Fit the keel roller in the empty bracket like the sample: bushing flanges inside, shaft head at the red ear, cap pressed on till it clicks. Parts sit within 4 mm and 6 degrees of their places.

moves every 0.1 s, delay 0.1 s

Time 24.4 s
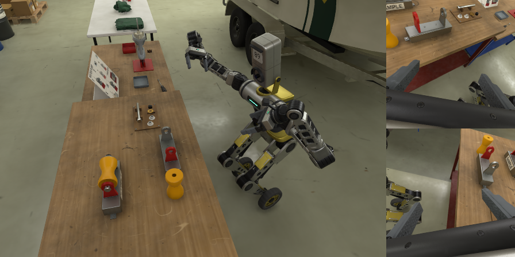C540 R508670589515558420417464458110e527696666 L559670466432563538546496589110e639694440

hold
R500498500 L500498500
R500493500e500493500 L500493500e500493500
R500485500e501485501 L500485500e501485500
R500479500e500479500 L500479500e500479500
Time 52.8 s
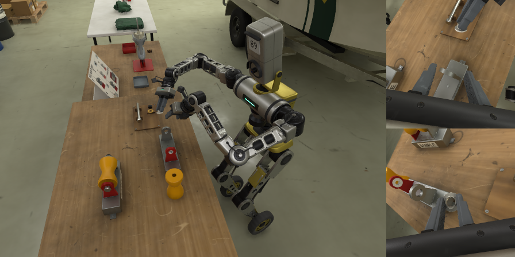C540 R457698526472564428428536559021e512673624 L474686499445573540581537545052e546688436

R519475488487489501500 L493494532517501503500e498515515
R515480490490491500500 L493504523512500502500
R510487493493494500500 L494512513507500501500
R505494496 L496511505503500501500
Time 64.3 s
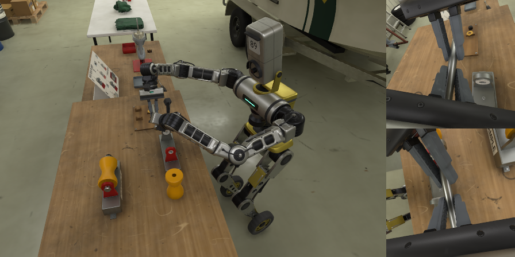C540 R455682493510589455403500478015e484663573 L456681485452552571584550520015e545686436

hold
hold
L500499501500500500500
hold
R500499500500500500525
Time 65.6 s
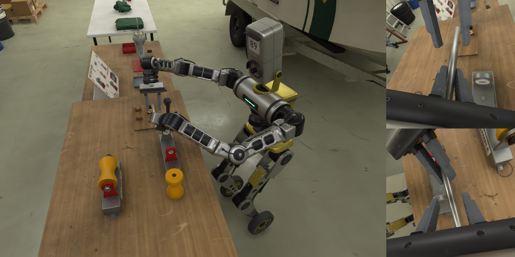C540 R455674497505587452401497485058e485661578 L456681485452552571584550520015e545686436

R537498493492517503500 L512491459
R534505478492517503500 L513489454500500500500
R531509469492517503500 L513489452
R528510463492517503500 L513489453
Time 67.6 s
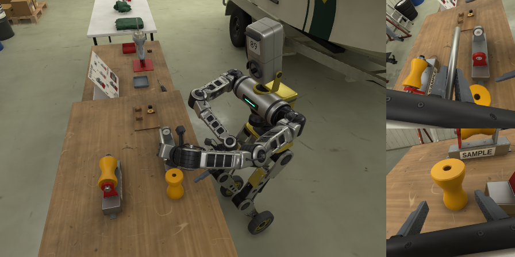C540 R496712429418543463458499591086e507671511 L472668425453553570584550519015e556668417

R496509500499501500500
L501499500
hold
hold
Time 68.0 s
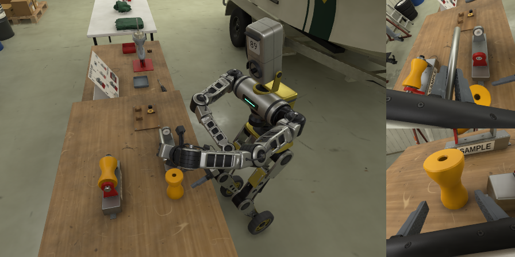C540 R494717428416542465461501592086e509674510 L472668425453553570584550519015e556668417

hold
R487503496
R474507490
R469509488
R472509488 L500499500
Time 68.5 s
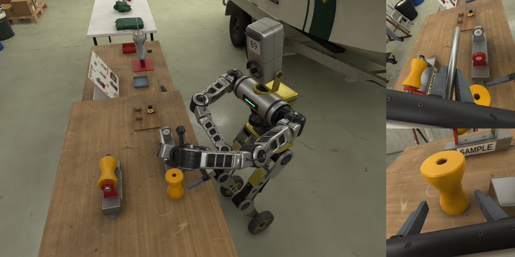C540 R488719427416542465461500592086e508675510 L472668425453553570584550519015e556668417

R476507489
R481506491
R489504496
R497501499
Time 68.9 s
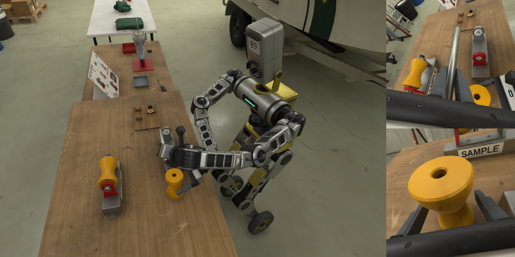C540 R478722422416542465461500592086e510678509 L472668425453553570584550519015e556668417

R500499500
R500499500500500500460
R500499500500500500460
R500500500500500500460
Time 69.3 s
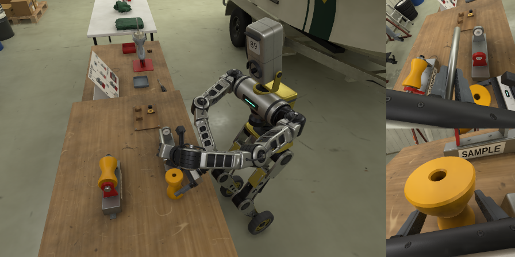C540 R477722422417542465461500592084e510679509 L472668425453553570584550519015e556668417

R500500500500500500460
R500500500500500500490
R500500500500500500490
R500500500500500500490
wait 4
R513490503499501498500
R527479507498502496500
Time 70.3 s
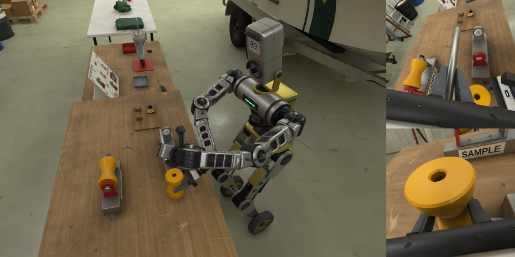C540 R477722422417542465461500592052e510679509 L472668425453553570584550519015e556668417

R535469511496504495500
R536468515494506493500
R526476519492508490500
R513486522490510488500
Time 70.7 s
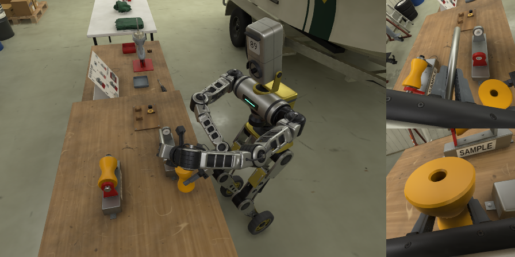C540 R490712426419547467466509594052e508673510 L472668425453553570584550519015e556668417

R503495524490511488500e487495514
R501499524490510487500e486491514
R500498524490510487500e484493518
R499498524490510487500
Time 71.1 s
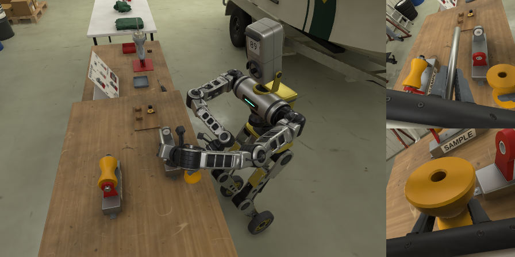C540 R494710436424557470483527595052e503670516 L472668425453553570585550519015e556668417

R499499524490510487500
R499499524490510487500
R500499523490510487500
R500500523491510487500
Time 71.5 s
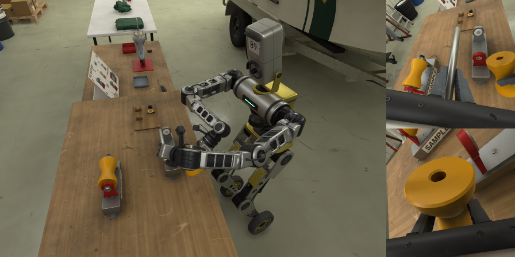C540 R493710446432567471504543590052e496672525 L472668425453553570584550519015e556668417

R500499523491510487500
R499499523490510488500
R499499523490510488500
R500499523490510487500
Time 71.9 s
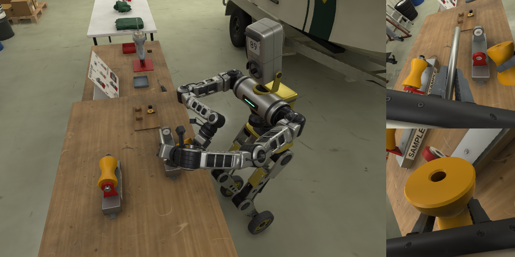C540 R493710456441575470526552581052e490677535 L472668425453553570584550519015e556668417

R501499522491510487500
R500499522491509487500 L501501500
R500499522490509487500 L503513499
R500499522490510488500 L505527498
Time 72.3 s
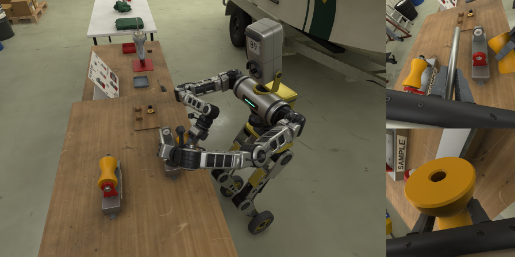C540 R493710466452581466548556568052e487683546 L472668425453553570584550519015e556668417

R500499522491510488500 L507538496
R499499522491510487500 L509543496
R498500520490509487500 L510546497e515538495
R496501517490509487500e503517529 L510546499e514537499
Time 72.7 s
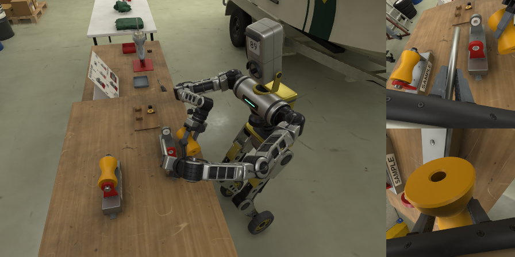C540 R493710475463584460567554551052e485688559 L475684423453554570584550519015e561682413

R491505510491509488500e505518524 L511544503e517535498
R486509503491509488500e505515520 L513540507
R486509499493507491500 L512529510
R489507498495505494500 L509517509
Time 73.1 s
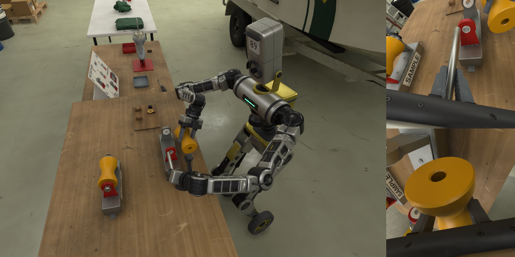C540 R490713480473584452583546533052e487695570 L479703424452554570584550519015e569697412

R494503498 L505507506
R498500500499501499500
R501498500
hold
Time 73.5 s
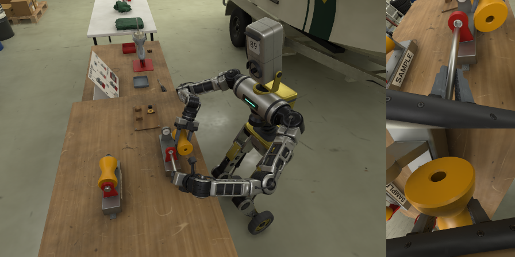C540 R486715479475583450587542527052e488698572 L482708427452553570584550519015e572702412

hold
hold
R501498500
hold
R501498500
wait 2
R500498500
R497498499
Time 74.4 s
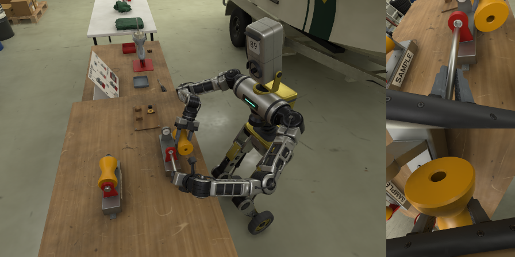C540 R487715479475583450587542527052e488698572 L482708427453553570584550519015e572702412

R496498499
R495497498
R495497498
R495498499499501500500
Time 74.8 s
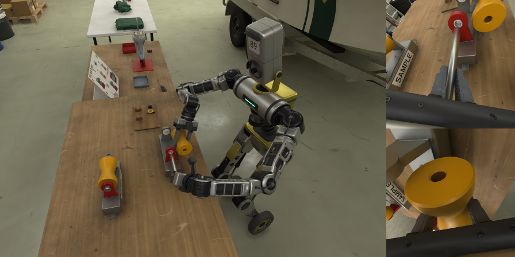C540 R485715478475583450587542527052e488697571 L482708427453553570584550519015e572702412

R496498500
R495498502
R495497502
R495497501
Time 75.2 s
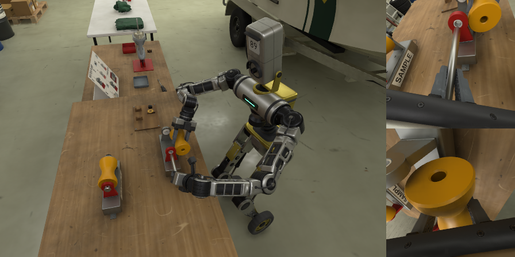C540 R483714478475583449587542526052e488697572 L482708427453553570584550519015e572702412

R496497500500501500500
R496497499
R497497499
R499498499
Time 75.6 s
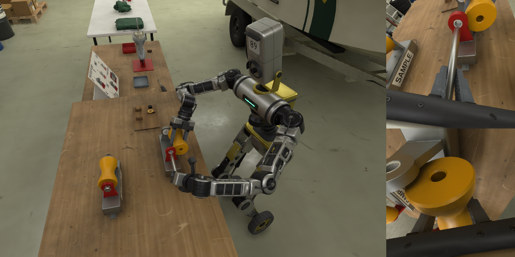C540 R481714478475583450587542525052e488697572 L482708427453553570584550519015e572702412

hold
hold
R496497499499502500500 L500499503500499500500
R491496497499503500500 L499499505499499500500
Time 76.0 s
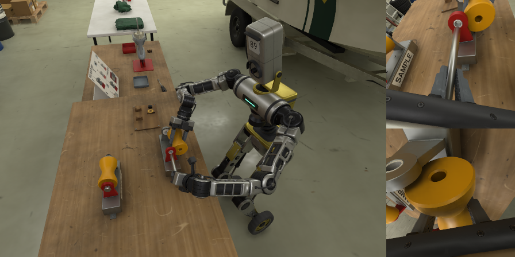C540 R480713478475583450587542525052e488697571 L482708427453553570584550519015e572702412

R489495497 L498499506498499500500
R489495497499502500500 L498499506
R488495496499502500500 L500499504
R487495496500502500500 L501499502500500500500
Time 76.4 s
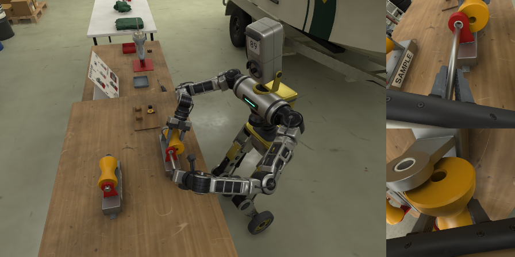C540 R476712476473582450588542521052e487696570 L481708429452555568584550519015e572702412

R487495496
R489495497499501501500
R494496498
hold
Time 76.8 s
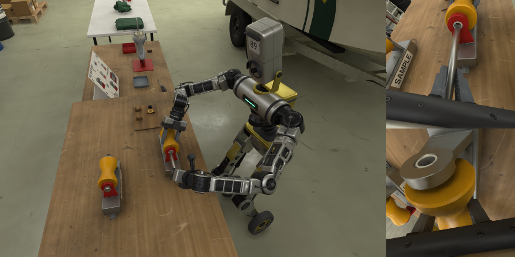C540 R470711475472582450589542519052e487695568 L481708430452555568584550519015e572703412

R500499500500500500500
R501499500
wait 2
L500499500501500500500
L500499501503501501500
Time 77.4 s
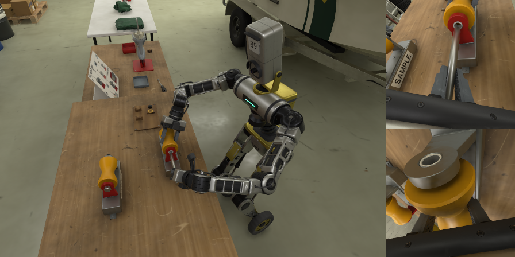C540 R470711475471582450588542519052e487695568 L481708430452555568584550519015e572703412

L500499502
L500499504
L499498505
L499499505
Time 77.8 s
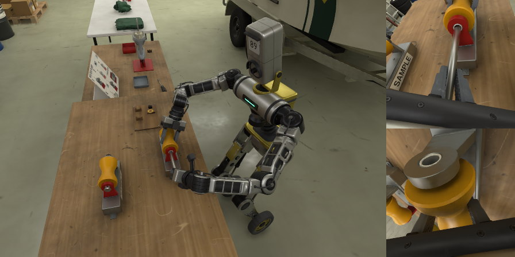C540 R470711475471582450589542519052e487695568 L481708431452553570584550520015e572703413

L499500505
L499500506
L499500505500500500500
L499500504
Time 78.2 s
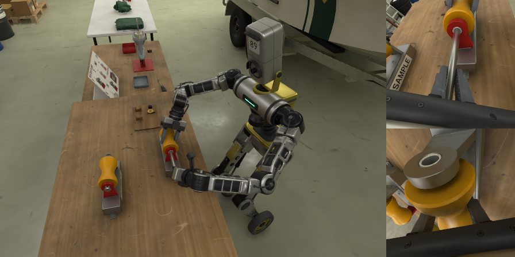C540 R470711475471582450589542519052e487695568 L480708433452553570584550520015e572704413

L499500504
L499500505
L499500505
L499500505
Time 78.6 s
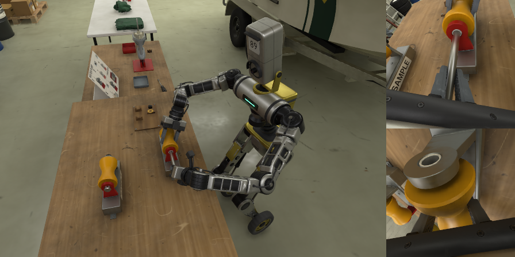C540 R470711475472582450589542519052e487695568 L480708435452553570584550520015e572704414

L499499504
hold
L500499500
hold
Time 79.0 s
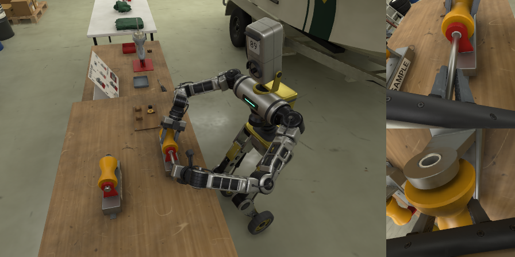C540 R470711475471582450589542519052e487695568 L479708437453553570584550519015e571704414

hold
L498499509
L496499518
L495499524
L495500523
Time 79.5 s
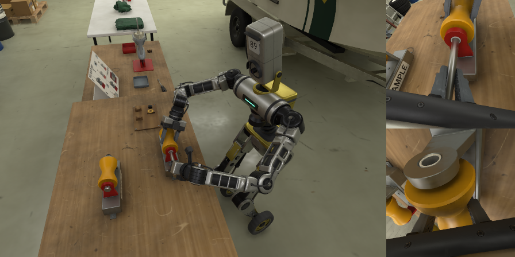C540 R470711475471582450589542519052e487695568 L478708442452553570584550519015e571705415

L494499523
L495499522
L495499520
L496500516500500500522
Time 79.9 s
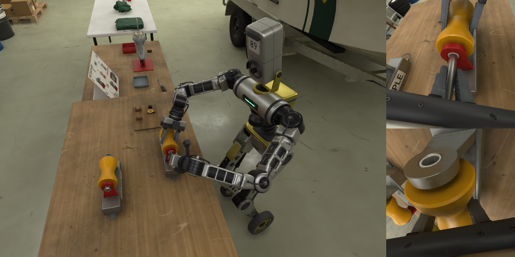C540 R470711475472582450588542519052e487695568 L476708453452553570584550519015e568707418

L498500509
hold
hold
L501500497
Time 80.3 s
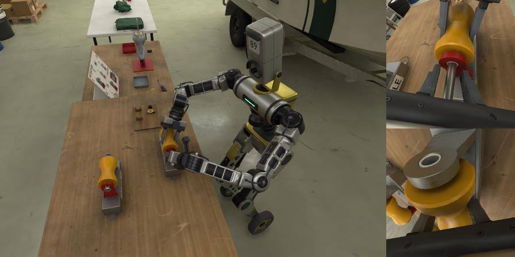C540 R470711475471582450589542519052e487695568 L475708455452553570584550519037e568707419

L504500485
R500497499 L507500471
L509501462
L509501460e506495492
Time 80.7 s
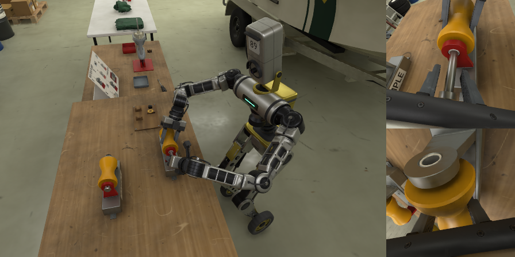C540 R470711475472582451588542520052e487695568 L477708447452553570584550519037e569706417

L508500466
L506500476
L504500487
hold
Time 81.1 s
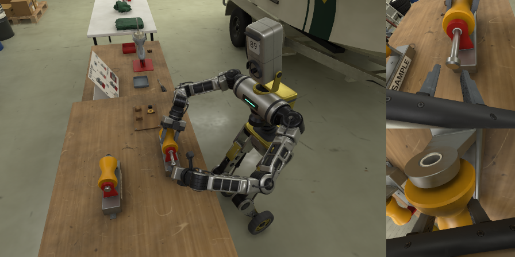C540 R470711475472582451588542520052e487695568 L480708434452553570584550519037e571704414

L500500500
L500500500500500500463
hold
L500500500
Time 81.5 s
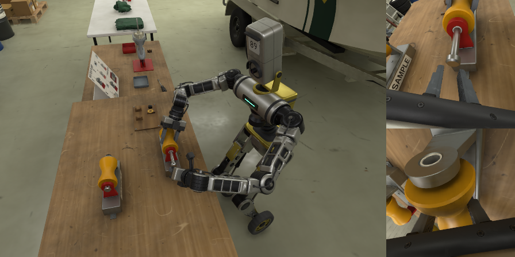C540 R470710475472582451588542520052e487694568 L480708433453553570584550519011e572704413

hold
L500500501
L498500508
L497500516
L496500520
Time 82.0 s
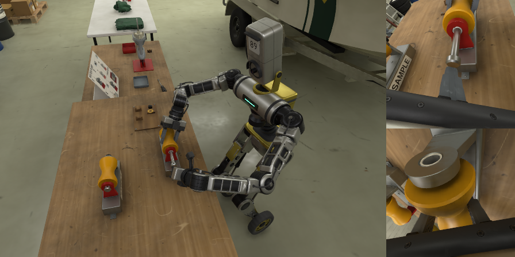C540 R470710475472582451588542520052e487694568 L480708435452553570584550519000e571704414

L496500520
L496500517
L497500514
L499500508
